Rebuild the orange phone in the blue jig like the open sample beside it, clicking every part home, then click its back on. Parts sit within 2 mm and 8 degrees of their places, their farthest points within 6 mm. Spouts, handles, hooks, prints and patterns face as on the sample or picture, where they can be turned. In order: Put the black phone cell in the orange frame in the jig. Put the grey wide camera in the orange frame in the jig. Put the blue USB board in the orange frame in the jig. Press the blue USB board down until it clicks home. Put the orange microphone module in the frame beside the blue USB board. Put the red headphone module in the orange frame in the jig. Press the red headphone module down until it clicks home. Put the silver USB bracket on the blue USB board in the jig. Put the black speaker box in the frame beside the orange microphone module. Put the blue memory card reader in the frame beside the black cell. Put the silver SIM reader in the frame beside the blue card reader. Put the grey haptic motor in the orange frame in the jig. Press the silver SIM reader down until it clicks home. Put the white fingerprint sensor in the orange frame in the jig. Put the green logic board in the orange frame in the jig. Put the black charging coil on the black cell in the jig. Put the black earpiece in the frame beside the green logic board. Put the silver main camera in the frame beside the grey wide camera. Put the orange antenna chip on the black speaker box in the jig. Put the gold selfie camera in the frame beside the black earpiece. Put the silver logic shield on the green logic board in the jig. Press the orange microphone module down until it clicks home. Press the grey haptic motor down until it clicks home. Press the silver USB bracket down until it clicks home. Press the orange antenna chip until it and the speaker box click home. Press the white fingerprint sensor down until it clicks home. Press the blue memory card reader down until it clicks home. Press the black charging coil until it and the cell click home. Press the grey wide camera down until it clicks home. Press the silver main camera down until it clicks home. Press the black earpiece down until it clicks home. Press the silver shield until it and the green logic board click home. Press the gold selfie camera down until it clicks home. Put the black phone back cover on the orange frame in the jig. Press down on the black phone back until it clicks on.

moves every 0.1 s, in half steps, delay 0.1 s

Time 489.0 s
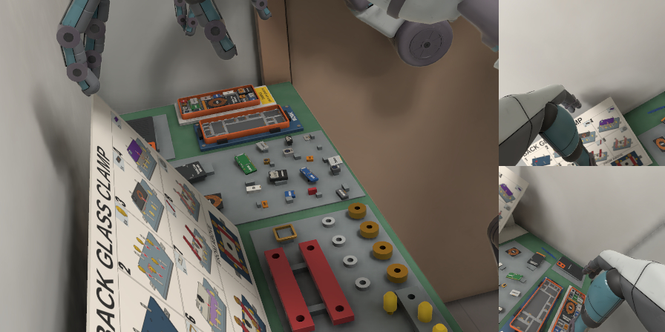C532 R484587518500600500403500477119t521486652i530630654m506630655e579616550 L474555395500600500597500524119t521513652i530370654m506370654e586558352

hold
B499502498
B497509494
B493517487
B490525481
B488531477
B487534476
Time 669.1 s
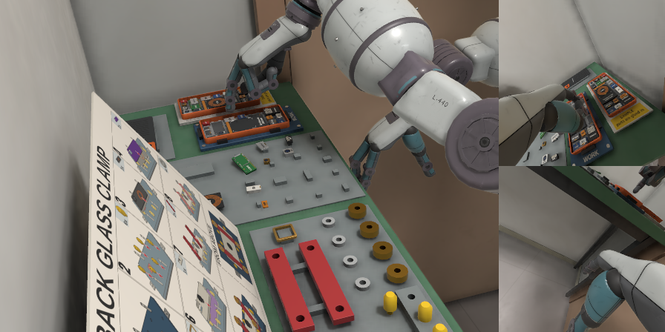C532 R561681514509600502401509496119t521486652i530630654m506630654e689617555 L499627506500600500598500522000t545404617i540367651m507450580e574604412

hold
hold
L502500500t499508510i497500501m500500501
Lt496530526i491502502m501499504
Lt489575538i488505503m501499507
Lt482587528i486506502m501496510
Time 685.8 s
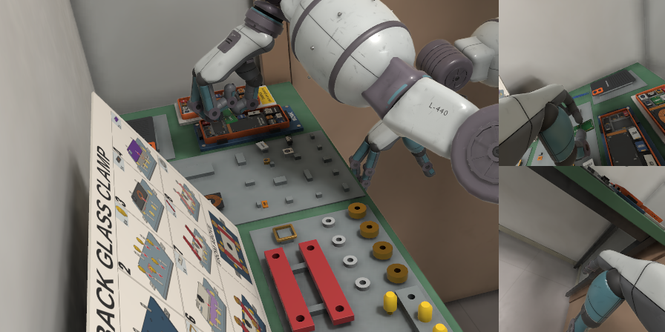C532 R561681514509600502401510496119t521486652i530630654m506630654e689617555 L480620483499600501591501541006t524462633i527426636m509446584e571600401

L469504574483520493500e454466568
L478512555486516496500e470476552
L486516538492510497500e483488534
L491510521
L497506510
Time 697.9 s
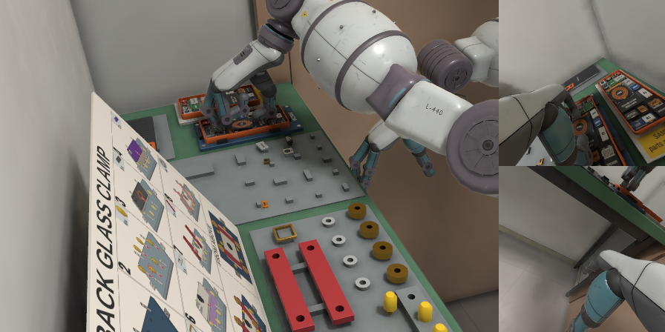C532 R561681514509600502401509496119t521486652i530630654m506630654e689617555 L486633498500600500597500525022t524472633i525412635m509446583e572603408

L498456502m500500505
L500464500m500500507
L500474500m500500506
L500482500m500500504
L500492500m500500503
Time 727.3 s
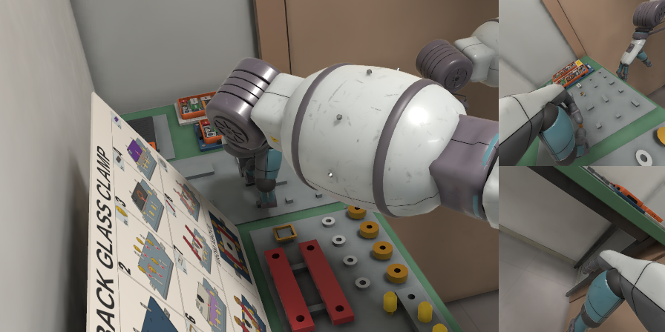C532 R561681514509600502401509496119t521486652i530630654m506630654e689617555 L495631440500600501521501402002t524458633i527426636m509446583e583571342

L506450612
L504470626500496500500
L507488634
L506496636500496500500
L507498634
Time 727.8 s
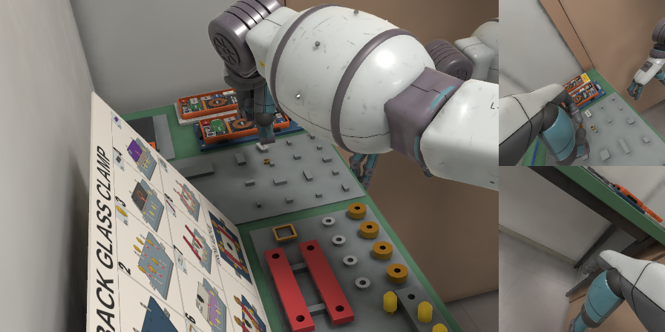C532 R561681514509600502401509496119t521486652i530630654m506630654e689617555 L496619466500600500524500403002t524458633i527426636m509446583e571573354

L507502630500496500500e453520588
L507504620e458516583
L505504608500496502500
L503508587
L504510571
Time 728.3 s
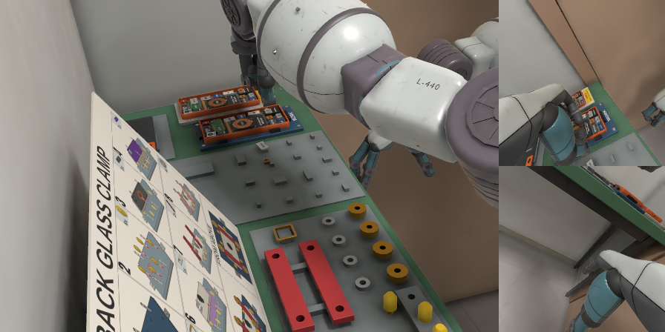C532 R561681514509600502401510496119t521486652i530630654m506630654e689617555 L497620500501600499527499404002t524458633i527426636m509446583e558579379

L503508551
L503510535502498500500
L501506518
L501504508
hold
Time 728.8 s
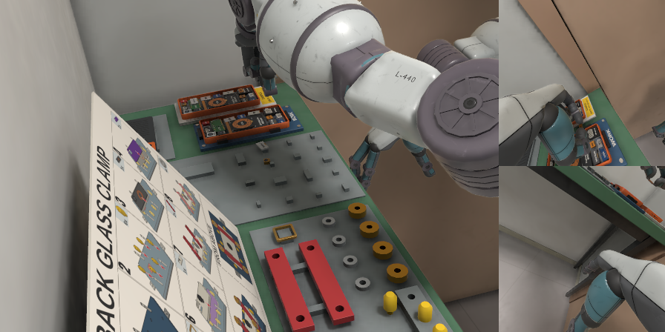C532 R561681514509600502401509496119t521486652i530630654m506630654e689617555 L498622510500600500528500404002t524458633i527426636m509446583e557580386

hold
L500502500
hold
hold
L500518500
L500536500
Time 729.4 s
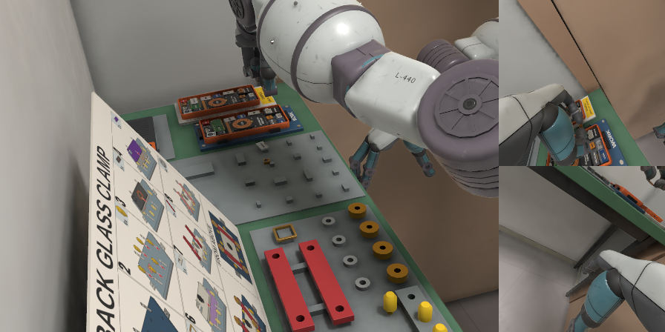C532 R561681514509600502401509496119t521486652i530630654m506630654e689617555 L498622510500600500528500404002t524458633i527426636m509446583e557581386

L500548500
L498542502
L500530502
L500522500
L500508500500500502500
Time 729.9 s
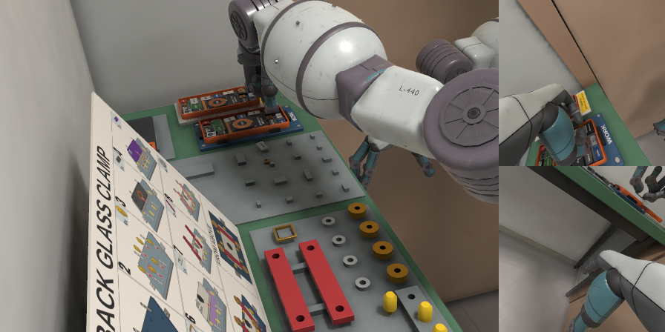C532 R561681514509600502401509496119t521486652i530630654m506630654e689617555 L498632510500600500528500404002t524458633i527426636m509446583e559584387

L500504500
hold
hold
Lt500498499i500502499
Lt501500500i500501500
Lt500501500i500499500
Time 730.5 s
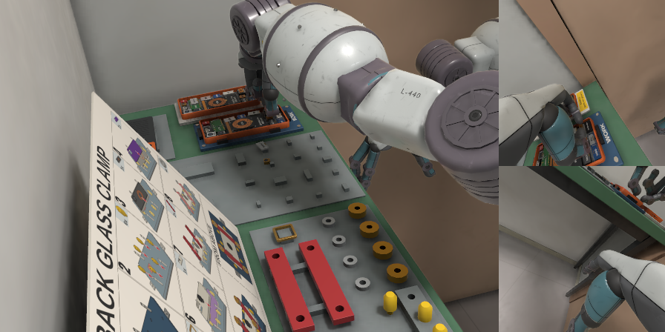C532 R561681514509600502401509496119t521486652i530630654m506630654e689617555 L498633510500600500528500404002t524459633i527426636m509446583e560585387

hold
Lt500502500i500498500
Li500497500m500500504
Li499498500m500500507
Lm500500507
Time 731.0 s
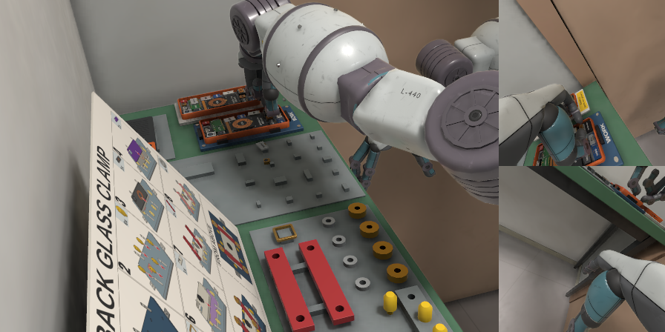C532 R561681514509600502401509496119t521486652i530630654m506630654e689617555 L498633510500600500528500404005t525460633i527425636m509446583e560585387

L500490500m500500506
L500470500
L500458500t499499500
L500460500
L502472500
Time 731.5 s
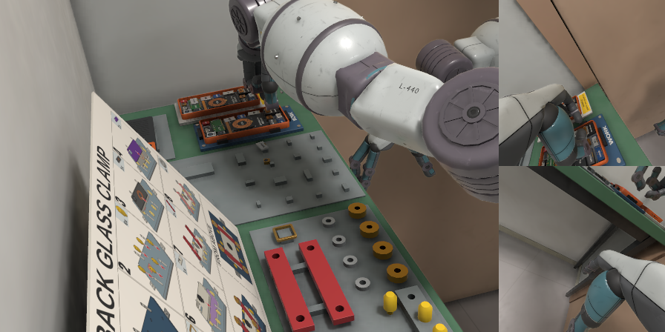C532 R561681514509600502401509496119t521486652i530630654m506630654e689617555 L497628510499600500528500404005t525461633i526424636m509446592e558583387

L500478500m500500501
L500488500
hold
L500500500
hold
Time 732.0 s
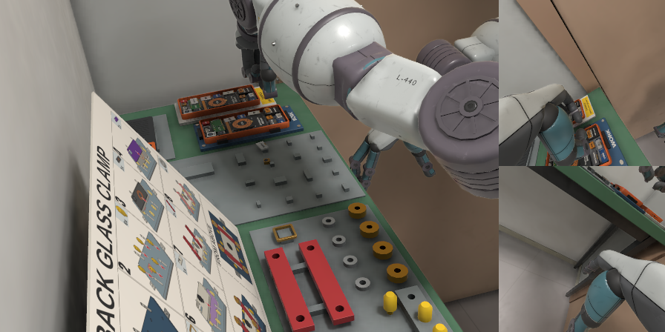C532 R561681514509600502401509496119t521486652i530630654m506630654e689617555 L498623510500600500528500404005t524460633i526424636m509446593e557581386

hold
L499490490500518500500i500501500
L499484478500538500500t501497499i501503499m500500498
L496482459500556500500t500499500i500502500m499500500
L498492443498570498500i500502499
L496496433498578498500t500497499i500503499m500500498
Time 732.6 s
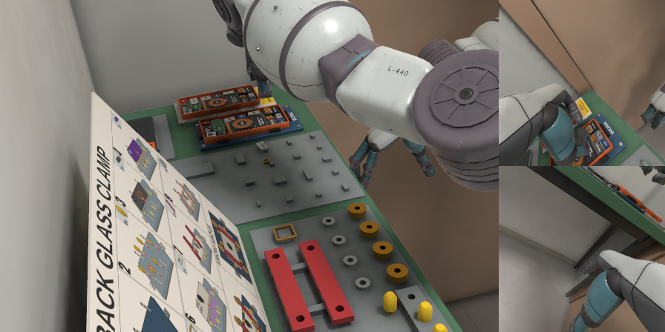C532 R561681514509600502401509496119t521486652i530630654m506630654e689617555 L497621505499600500501500400002t524458633i527426635m508446592e555577385

L496498431498582498500t500499500i500500499m500500501
L498500433498584498500i500499500
L498500433498584498500t500501501
L496502431498584498500e469462522
L496504431498584500500e468462524
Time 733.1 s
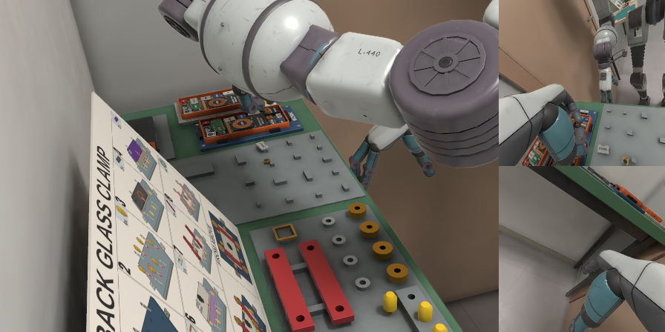C532 R561681514509600502401509496119t521486652i530630654m506630654e689617555 L497620488499600501436500423001t524457633i527425635m508446593e549570386

L497510435498582500500e472464526
L498516441496576499500e476472527
L499522453496564499500e477472521
L499522467496548499500e476464515
L499518480496528499500e483470508
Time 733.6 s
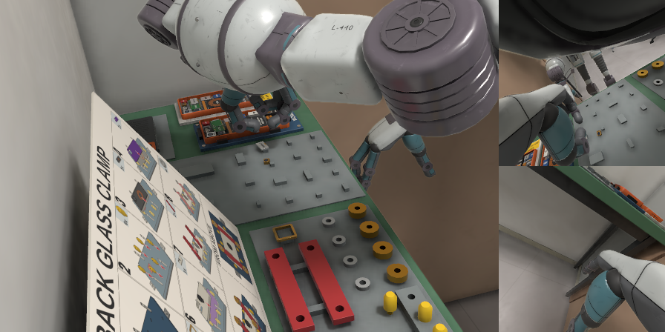C532 R561681514509600502401510496119t521486652i530630654m506630654e689617555 L497624474499600501403500476001t524458633i527425635m508446593e543562390

L497508490e492484503
L501508496
hold
hold
hold
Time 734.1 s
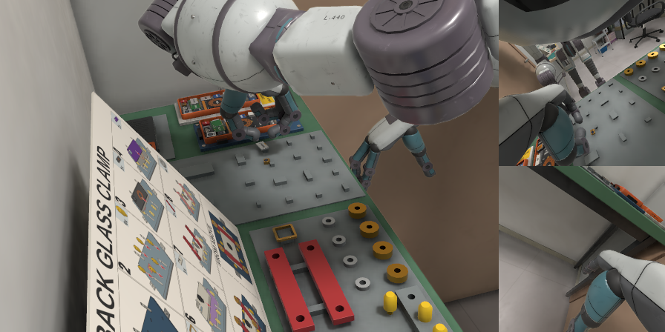C532 R561681514509600502401509496119t521486652i530630654m506630654e689617555 L496626472499600500401499484001t524458633i527425635m508446593e541559391

hold
hold
L501516494500500498500
L501534490
L504548488
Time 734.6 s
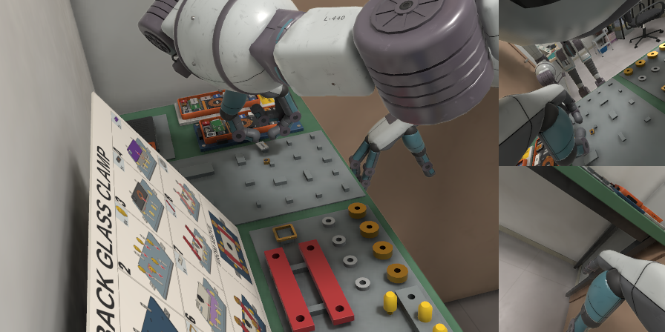C532 R561681514509600502401509496119t521486652i530630654m506630654e689617555 L496628471500600500401500484001t524458633i527425635m508446593e541559391

L501542494
L501530496
L500520498
L500510498
hold
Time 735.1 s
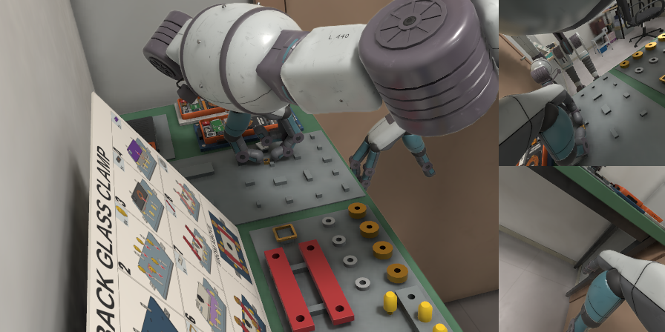C532 R561681514509600502401509496119t521486652i530630654m506630654e689617555 L497636470501600500401501484001t524458633i527425635m508446593e543563392

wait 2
Lt500496500i500503501
Lt500495500i500504501
Lt500495500i500505500
Lt500496500i501506500
Lt500500499i500502499m500500499
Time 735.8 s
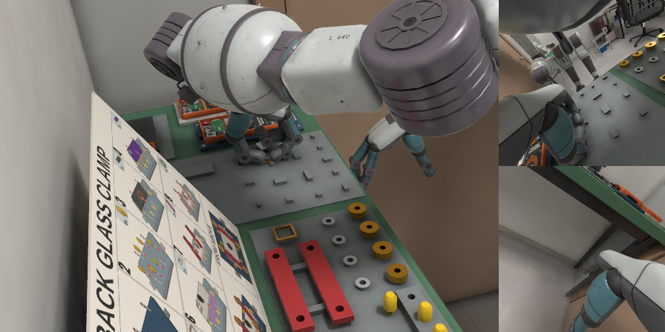C532 R561681514509600502401509496119t521486652i530630654m506630654e689617555 L497636470500600500401500484000t524454634i527428636m508446593e543563392

Lt501498498i501503498m500500497
Lm500501496
Lt501496498i501504498m500500496
Lt500496498m500500496
Lm500500496
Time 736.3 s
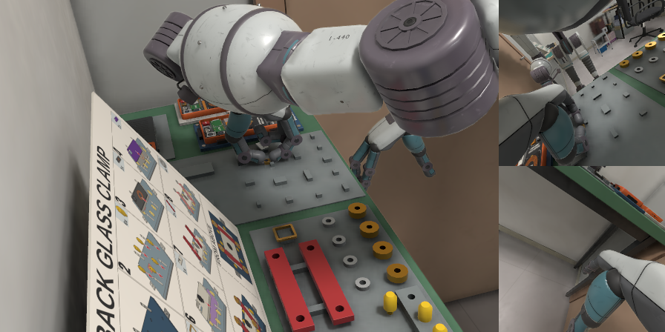C532 R561681514509600502401509496119t521486652i530630654m506630654e689617555 L497636470500600500401500483000t525455633i527429636m508447590e543563392

hold
L500494502m500500497
L497468504
L493438509502500500500m500499498e487472494
L474420528504496503500e478462509
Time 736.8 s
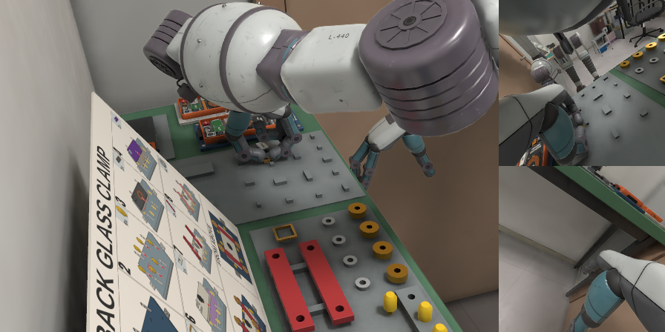C532 R561681514509600502401509496119t521486652i530630654m506630654e689617555 L497634470501600500401500483000t524454633i527429636m508446585e543562392

L456426552505492505500e472464536
L434450577507488507500e470472568
L422476590509488507500e471478591
L424496590507488507500e475482599
L432502581507490509500
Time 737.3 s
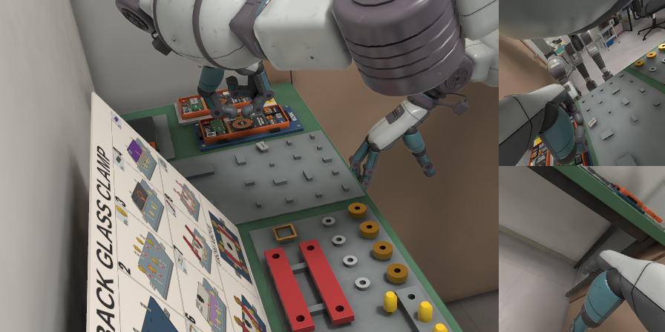C532 R561681514509600502401509496119t521486652i530630654m506630654e689617555 L484619484496600505403498477000t524454633i527429636m508445584e536554403

L440502566507492509500
L452508554505492507500
L464512541503494505500
L473514530503496505500
L483512518
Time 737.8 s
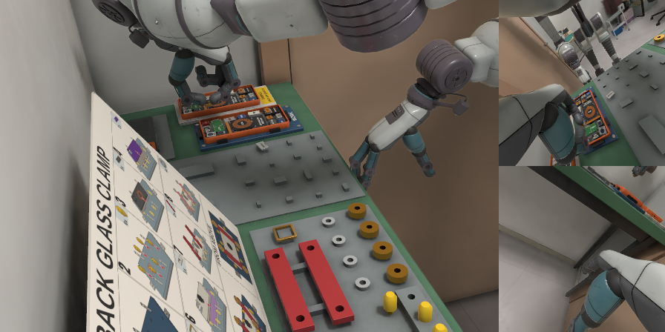C532 R561681514509600502401509496119t521486652i530630654m506630654e689617555 L471621501492599509405495469000t524454633i527429636m508445584e533551425

L491508507
hold
L498500500500500502500
hold
hold
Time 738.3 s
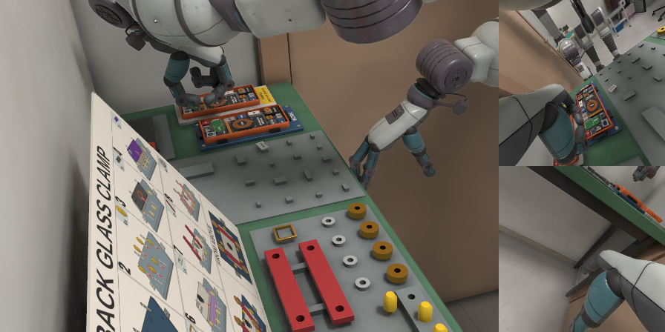C532 R561681514509600502401509496119t521486652i530630654m506630654e689617555 L468622503491599510405494469000t524454633i527429636m508445584e533551428

hold
L502518500
L502536502
L502550502
L500542502
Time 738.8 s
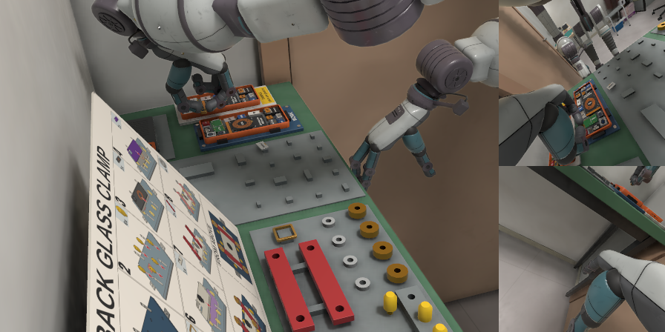C532 R562681514509600502401510496119t521486652i530630654m506630654e689617555 L469627503491599510405494469000t524454633i527429636m508445584e533552430

L500532500
L500522500
hold
hold
hold
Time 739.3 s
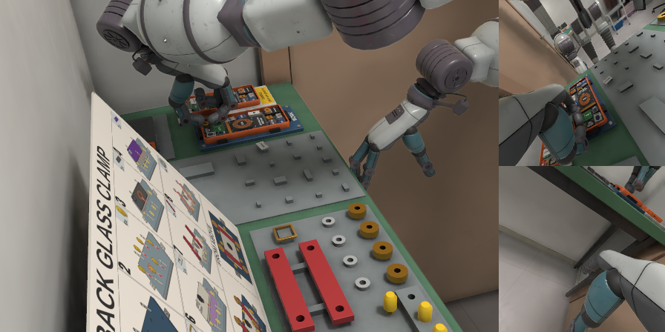C532 R561681514509600502401509496119t521486652i530630654m506630654e689617555 L468633503490599510405494469000t524454633i527429636m508445584e535555433

hold
Lt500497499i500503499
Lt500499500i500501500
Lt500501500i500499500
hold
Lt500502500i500498500
Li500498500m500500504
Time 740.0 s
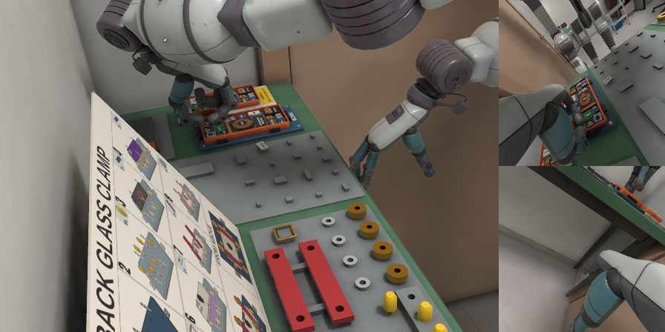C532 R561681514509600502401509496119t521486652i530630654m506630654e689617555 L468633503490599510405494469000t524455633i527429636m508445584e535555433

Lm500500506
Li500499499m500500507
L500498500m500500505
L500482500m500500503
L500464500m500500502e493484479
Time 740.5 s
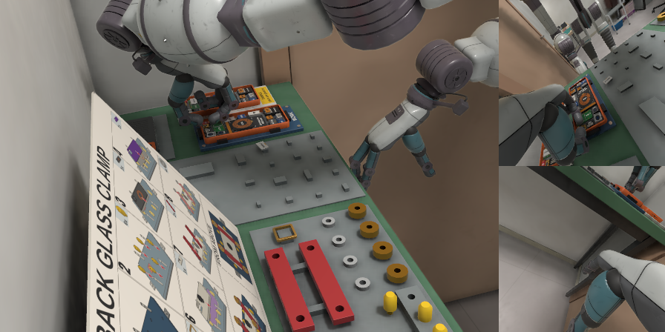C532 R561681514509600502401509496119t521486652i530630654m506630654e689617555 L468633503490599510405494469000t524456634i527427635m508446591e535554433

L500456500e491480477
L502464500e494484483
L502476500e497492492
L498482500e499494496
Le500496498
